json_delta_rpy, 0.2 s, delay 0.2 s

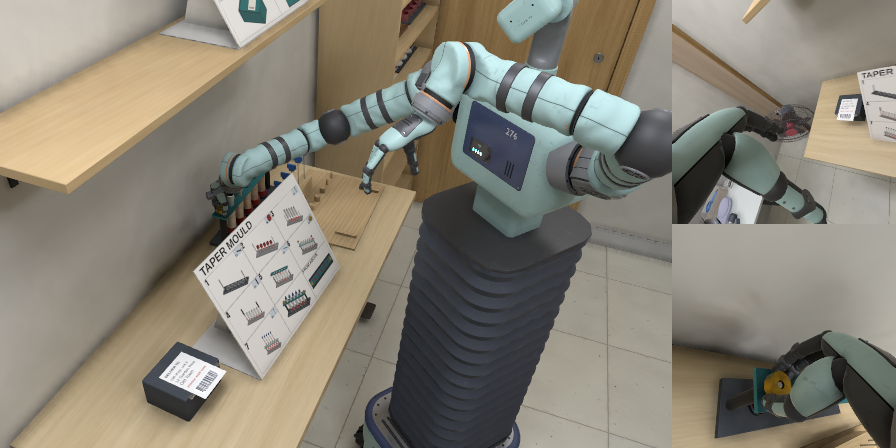R 534 -479 128, 0 1 -100, 4 -100 -1, 21, tips 13 22 104, 20 56 105, 5 57 106. L 441 113 551, 0 0 -100, -100 0 0, 81, tips 13 10 103, 18 -89 104, 3 -90 105. Base. Camera 948 743 1067, -43 -67 -61, -86 51 5

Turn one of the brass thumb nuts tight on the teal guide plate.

{"right": {"position": {"x": -1.6, "y": 0.0, "z": 0.1}, "rotation": {"roll": 0.2, "pitch": 0.1, "yaw": 23.7}, "grip": 0.34, "thumb": {"thumb_x": -0.2, "thumb_y": -1.5, "thumb_z": 0.1}, "index": {"index_x": 0.2, "index_y": 3.0, "index_z": 0.3}, "middle": {"middle_x": -0.6, "middle_y": 2.5, "middle_z": 0.3}}, "left": {"position": {"x": -1.5, "y": 0.1, "z": 0.5}}}
